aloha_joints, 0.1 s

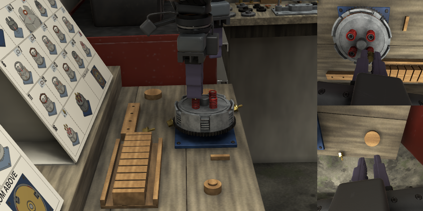R joints -19 4 -13 106 17 -87 -19, 310 -201 120, 0 0 -100, 26 -96 0, 17. L joints 22 7 -50 74 -74 -68 -70, 359 16 108, 0 0 -100, 17 99 0, 12. Torso joints 787. Base. Camera 374 922 468, 6 -92 -40, -100 -4 -5
[0.388, 0.130, -0.873, 1.300, -1.294, -1.178, -1.222, 0.12, -0.330, 0.065, -0.226, 1.854, 0.292, -1.519, -0.324, 0.18, 0.787, 0.000, 0.000, 0.000]

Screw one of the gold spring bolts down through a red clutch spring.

[0.386, 0.136, -0.880, 1.303, -1.282, -1.176, -1.229, 0.23, -0.331, 0.066, -0.226, 1.855, 0.292, -1.519, -0.324, 0.18, 0.786, 0.000, 0.000, 0.000]
